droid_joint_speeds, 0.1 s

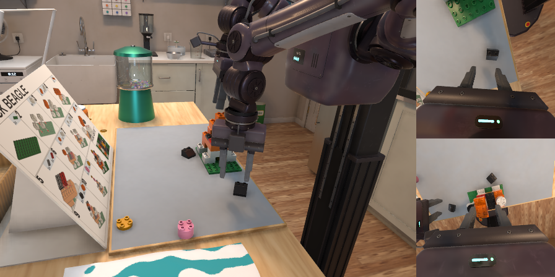R joints 127 15 -107 119 -69 20 22, 378 -9 189, 13 -2 -99, -14 -99 0, 44. L joints 116 44 -126 123 -66 7 48, 390 181 76, 0 0 -100, -89 46 0, 44. Torso joints 783. Base. Camera 614 698 410, -26 -87 -41, -96 27 5

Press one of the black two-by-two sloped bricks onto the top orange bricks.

[-0.29, 0.36, -0.28, -0.38, 0.04, 0.29, 0.22, 0.66, -0.06, -0.03, 0.02, 0.18, 0.03, -0.12, 0.20, 0.60, -0.003, 0.000, 0.000, 0.00]
